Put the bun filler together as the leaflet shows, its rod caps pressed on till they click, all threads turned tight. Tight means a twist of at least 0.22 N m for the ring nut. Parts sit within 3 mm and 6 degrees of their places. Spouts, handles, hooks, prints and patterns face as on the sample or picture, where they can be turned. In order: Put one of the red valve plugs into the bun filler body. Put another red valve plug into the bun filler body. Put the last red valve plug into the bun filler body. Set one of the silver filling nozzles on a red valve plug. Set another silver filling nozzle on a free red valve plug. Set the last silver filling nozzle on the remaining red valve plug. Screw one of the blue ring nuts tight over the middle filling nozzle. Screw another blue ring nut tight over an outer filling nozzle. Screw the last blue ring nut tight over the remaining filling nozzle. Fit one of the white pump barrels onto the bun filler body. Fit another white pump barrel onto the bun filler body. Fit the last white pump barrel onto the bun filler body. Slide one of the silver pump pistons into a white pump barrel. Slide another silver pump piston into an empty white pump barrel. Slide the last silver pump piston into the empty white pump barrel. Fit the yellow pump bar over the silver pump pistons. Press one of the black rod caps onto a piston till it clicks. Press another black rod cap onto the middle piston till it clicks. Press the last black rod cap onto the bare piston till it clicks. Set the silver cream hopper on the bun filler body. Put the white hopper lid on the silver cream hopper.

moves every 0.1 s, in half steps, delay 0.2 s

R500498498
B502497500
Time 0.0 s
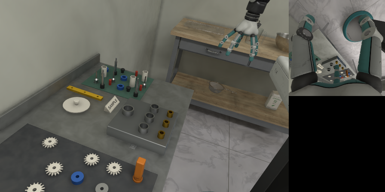C533 R627580504500600500472500404158t500410647i585472647m553573647r447573647l415472647e635447431

B506489500
R500500502 B512477500
B518465500
B522456500
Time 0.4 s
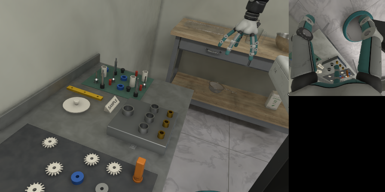C533 R626579510500600501472500404158t500410647i585472647m553573647r447573647l415472647e634447436

B526450500
B528445500
B530443500
B529444500
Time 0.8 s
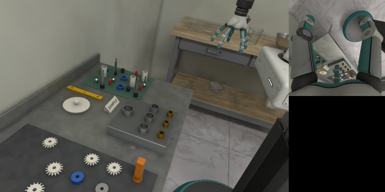C533 R622580532500600500472500404158t500410647i585472647m553573647r447573647l415472647e630447459

B528447500
B525453500
B521460500
B515469500
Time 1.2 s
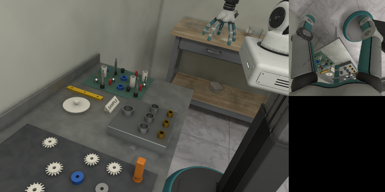C533 R616580561500600500472500404158t500410647i585472647m553573647r447573647l415472647e625447485

B510480500
B504492500
hold
hold
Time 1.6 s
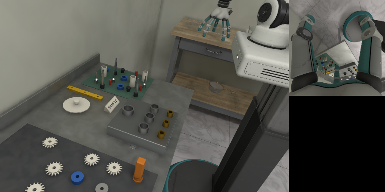C533 R614580569500600500472500404158t500410647i585472647m553573647r447573647l415472647e623447495

hold
hold
hold
hold
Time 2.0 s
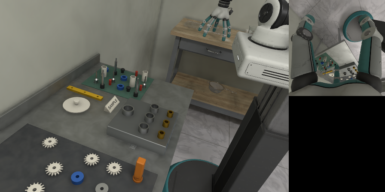C533 R615580568500600500472500404158t500410647i585472647m553573647r447573647l415472647e623447495

hold
hold
R483508496t500503500i497501500m498498500r502498500l503501500
R464518494t500506500i494502500m496495500r504495500l506502500
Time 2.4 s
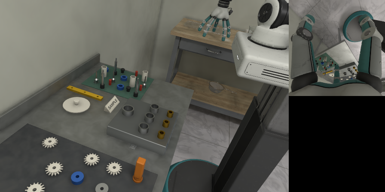C533 R615580568500600500472500404158t500410647i585472647m553573647r447573647l415472647e623447495

R446528489t500509500i491503500m495492500r505492500l509503500
R436534488t500510500i490503500m494492500r506492500l509503500
R430536487t500509500i490503500m494491500r506492500l510503500
R430536487t500507500i490503500m494491500r506492500l510503500
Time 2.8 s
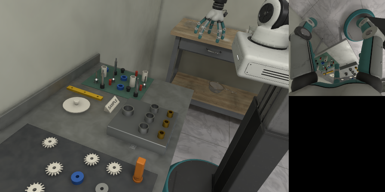C533 R602587566500600500472500404141t500421647i574476647m546563647r454563647l425476647e618449498

R430536487t500505500i490503500m494491500r506491500l510503500
R431538485t500505500i490504500m494491500r506491500l510504500
R431538485500502502500t500506500i490504500m493491500r506491500l510504500
R431536487t500508500i490504500m493491500r507491500l510504500
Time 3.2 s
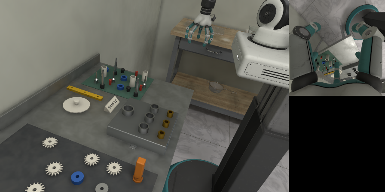C533 R587595563500600500472500404119t500429647i562480647m539553647r461553647l437480647e610453503

R430536489t500508500i489503500m493491500r507491500l511503500
R430536487t500509500i489503500m493491500r507491500l511503500
R431536487t500509500i489503500m493491500r507491500l511503500
R431536487500502500500t500509500i489504500m493491500r507491500l511504500
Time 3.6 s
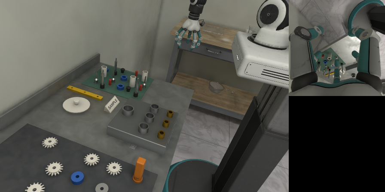C533 R573602561500600500471500404097t500438647i551483647m532543647r468544647l448483647e601458507

R431536487t500509500i489504500m493490500r507490500l511504500
R431536487t500509500i488504500m493490500r507490500l512504500
R431536487t500510500i488504500m493490500r507490500l512504500
R431534487t500511500i488504500m493490500r507490500l511504500
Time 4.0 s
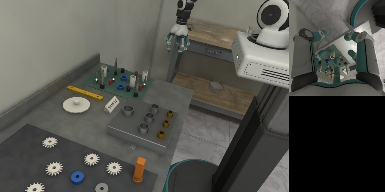C533 R558611559501600500470500405071t500449647i538488647m523532647r476533647l461488647e591465510

R433534486t500511499i489504499m493490499r507490499l511503499
R433536486t500511499r507490499l511503499
R431536487500502502500t500511500i494502500m496495500r504495500l506502500
R431536487t500511500i495501500m497496500r503496500l505502500
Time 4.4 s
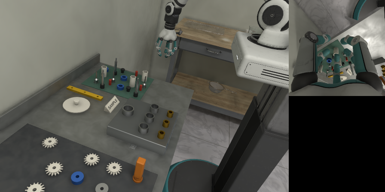C533 R543619556501600500470500405044t500463646i526492647m515521647r485521647l474492647e581474511

R431536487t500511500
R431536487t500504498i493502497m496494497r505493497l508502497
R432536488t500515492i476508486m485480486r515480486l524508486
R432536488t500502500i500500501m500501500r499501500l499500500
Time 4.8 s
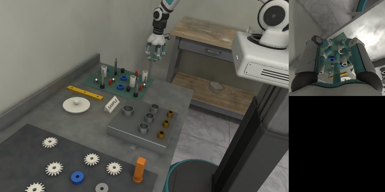C533 R526628553500600500469500405025t500476645i518494645m511515645r489515645l482494645e572483511

R431534487i506498503
R436534488i509498505m505507505r495507505l491498505
R455532492t500509495i487505491m492488492r509488492l514505492
R476526495t500500501i503499501m502502501r499502501l498499501
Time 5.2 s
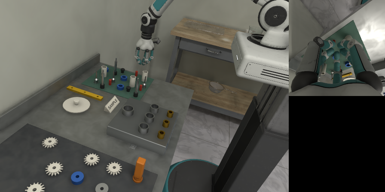C533 R511636551501600500469500405024t500478646i518494646m511516646r489516646l482494646e563495509

R491514498m503504502
Rt500495503
hold
hold
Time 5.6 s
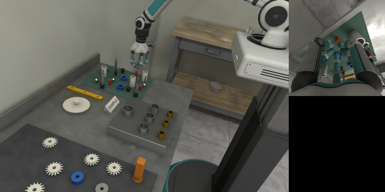C533 R509639551500600500469500405025t500479646i519493646m512516646r489516646l481494646e561499509

hold
hold
R504496499
hold
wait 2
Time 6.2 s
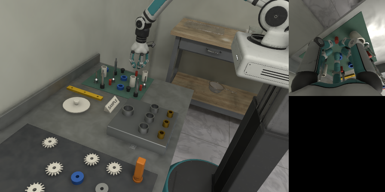C533 R509639550500600500469500405027t500478646i520493646m512517646r488517647l480493646e561499509

R502512500
R502526500500502500500
R504534499
R502534502
R502530500
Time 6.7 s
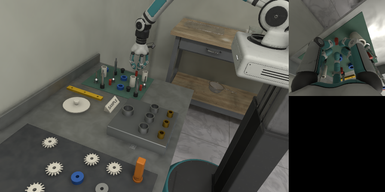C533 R509643550500600500469500405027t500478646i520493646m512517646r488517647l480493646e560502510

R502520500
R502508500
hold
hold
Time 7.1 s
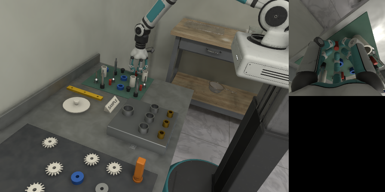C533 R509649551500600500469500405027t500478646i520493646m512517646r488517647l480493646e560507511

Rt500503500i497501500m498497500r502497500l503501500
Rt500504500i496502500m497496500r503496500l504502500
Rt500504500i495502500r503496500l504502500
Rt500504500i495502500m497496500r503496500l505502500
Rt500504500i495502500m497496500r503496500l505501500
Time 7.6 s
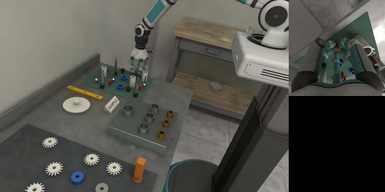C533 R509649551500600500469500405018t500482646i517495647m510514647r490514647l483495647e560507511

Rt500504500i495502500m497496500r503495500l505501500
Rt500504501i495502500m497495500r503495500l505502500
Rt500502499i496501498m497497498r502496498l504502498
Rt500506496i489503493m493491493r507491493l511504493
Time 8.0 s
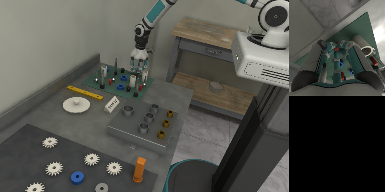C533 R509648551500600500469500405012t500486648i513496648m508511648r492511648l486495648e560506511

Rt500511492i483505488m490486488r511486488l517506488
Rt500512492i482506487m489485487r511485487l518506487
Ri483506488m490486489r511486488
Ri483506489l517506489
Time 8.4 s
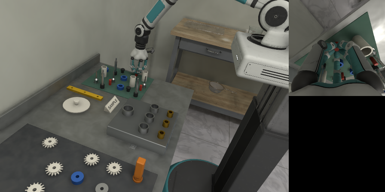C533 R510649551500600500469500405009t500486646i512496646m507510646r493510646l488496646e560507511

Rt500511494r510486489
hold
R502486500
R502466500
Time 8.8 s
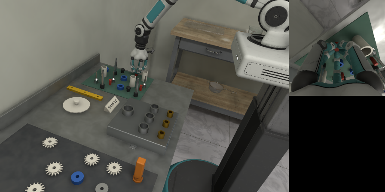C533 R510649551500600500469500405009t500486646i512496646m507510646r493510646l488496646e560507511

R503440493
R504416483
R507410459
R514420433
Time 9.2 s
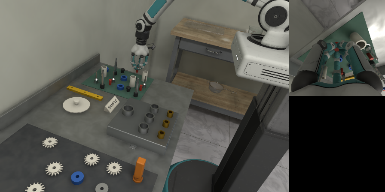C533 R510634548500600500468500405009t500486646i512496646m507510646r493510646l488496646e562496508

R519444410
R522468397
R523488390
R522496389
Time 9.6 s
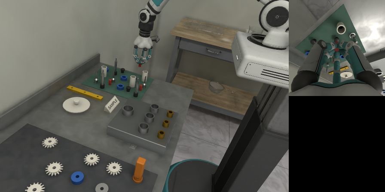C533 R513625532500600500469500405009t500487646i512496646m507510646r493510646l488496646e564480498

R522500389500502500500
R523502390
R523502390
R523502390
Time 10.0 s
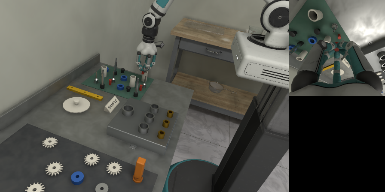C533 R518625507500600501468501405009t500487646i512496646m507510646r493510646l488496646e563473486

R523502390
R523502390
R525502390
R523502392498502498500
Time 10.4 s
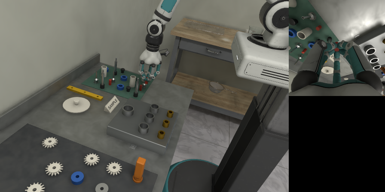C533 R522625483500600501468501405009t500487646i512496646m507510646r493510646l488496646e562469473

R523502392
R523502390
R525502390
R523500392
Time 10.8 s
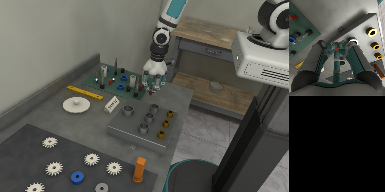C533 R527626460501600501467501406009t500487646i512496646m507510646r493510646l488496646e561468458

R523500392
R523502390498502500500
R523502390
R523502392
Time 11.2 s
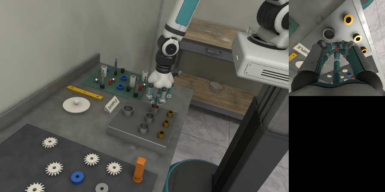C533 R532627436501600501466501406009t500487646i512496646m507510646r493510646l488496646e563467442

R521500399l518505489
R519500410
R516506433
R509518465
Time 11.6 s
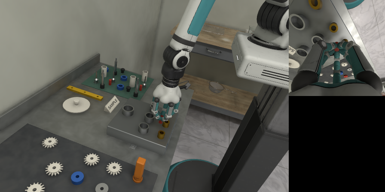C533 R536628411500600501466501406009t500486646i512496646m507510646r493510646l488496646e566469428

R504518489
R502508498
hold
R502498502
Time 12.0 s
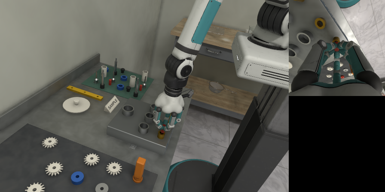C533 R537631408501600500466500406009t500486646i512496646m507510646r493510646l488495646e566471424

hold
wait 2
R503498503
hold
hold
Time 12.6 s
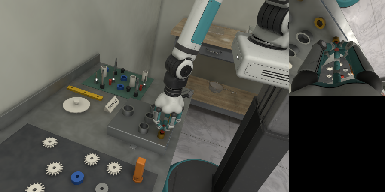C533 R537631409501600500466500406009t500486646i512496646m507510646r493510646l488495646e566472424

hold
R500500502
R498504502
R498506502
R500508502
R502510502
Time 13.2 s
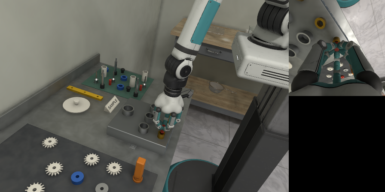C533 R536631409501600500466500406009t500486646i512496646m507510646r493510646l488495646e565472424

R502510502
R502510502t500512493m491487490r510486490l518506488
R502508502
R502510502
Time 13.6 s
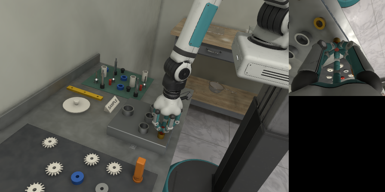C533 R536634409501600500466500406009t500486646i512496646m507510646r493510646l488496646e563474424

R502510502
R502510502500500502500
R502508502
R502506502
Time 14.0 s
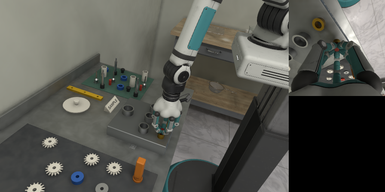C533 R536637409500600500466500406009t500487646i512496646m507510646r493510646l488496646e562476423

hold
hold
R502498502
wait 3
Rt500507496i490504494m494492495r506491494l511503494
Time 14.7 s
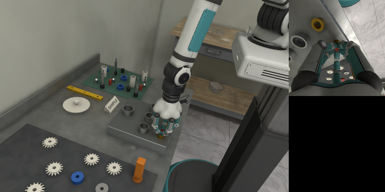C533 R536637409500600500466500406011t500486646i513496647m508511646r492511647l487495647e562477423

Rt500501499i498501499m499498499r501498499l502501499
Rt500499500i501500500m500501500r500501500l499500500
Rr500501500
Rt500499500m500501500r500501500
Ri501500500m501501500r499501500l499500500
Rt500496499i504499499m503503499r497503499l496499499
Rt500494500i507498500m505506500r495507500l493498500
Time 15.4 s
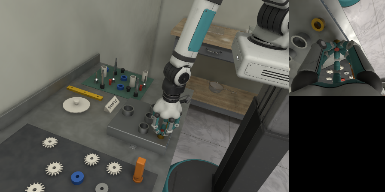C533 R536637409500600500466500406014t500484646i514495647m508512647r492512647l486495647e562477423

Ri507498500m504506500r496505500l494498500
Rt500498501i504499501m502504501
R500492502l499500500
R499478506
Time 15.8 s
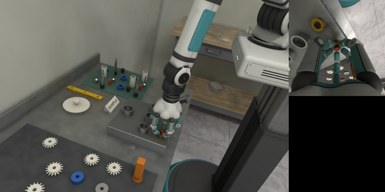C533 R536637409500600500466500406026t500479646i521493646m513517646r488517646l480493646e562477423

R490468521500502500500
R472474551500506500500t500499500
R458486579500508500500
R449492591500510500500
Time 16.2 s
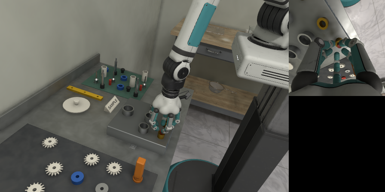C533 R532632416500600500463500407027t500479646i521493647m513518647r487517646l479493646e563473428

R447494592500512500500
R447494592500514500500
R447492594500514500500
R447492594500514502500
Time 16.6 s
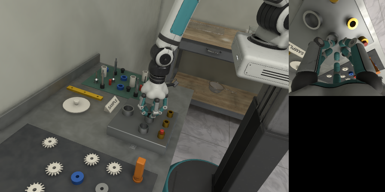C533 R520631436501600499455500411027t500478646i521493647m513518647r487517646l479493646e557474442

R447492594502516502500
R449494593502516500500
R447494594500516500500
R447492594500516502500
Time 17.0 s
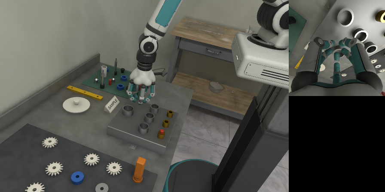C533 R508630456501600500445500416027t500478646i521493647m513518647r487517646l479493646e554476455

R447492594502518502500
R449492593502518502500
R449492593500516500500
R447492592500516500500
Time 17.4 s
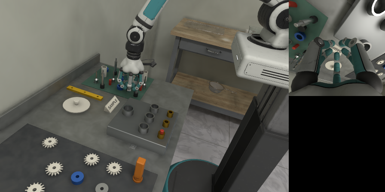C533 R496629476500600500435500424027t500478646i521493647m513518647r487517646l479493646e552480467

R447494592500514502500
R447494594502514502500
R447494594502514502500
R447496592500512500500
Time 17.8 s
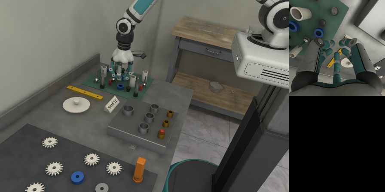C533 R486628494500600500428500431027t500478646i521493647m513518647r487517646l479493646e550488477

R452508587500510500500
R462532570500510502500
R474550549500508502500
R489548523
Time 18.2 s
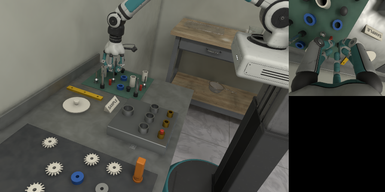C533 R474632513500600499422500438027t500478646i521493647m513518647r487517646l479493646e547501486

R499534506
R504514499
R502502500
hold
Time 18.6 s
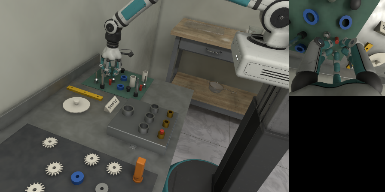C533 R473639515500600500421500439027t500478646i521493647m513518647r487517646l479493646e546509488

hold
R502512500
R502526500
R502536500
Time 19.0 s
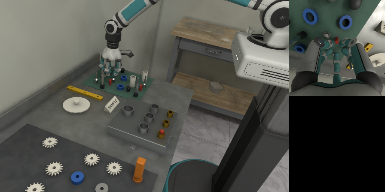C533 R473641515500600500421500438027t500478646i521493647m513518647r487517646l479493646e546510488

R502536502
R502530502
R502518502
R502508500
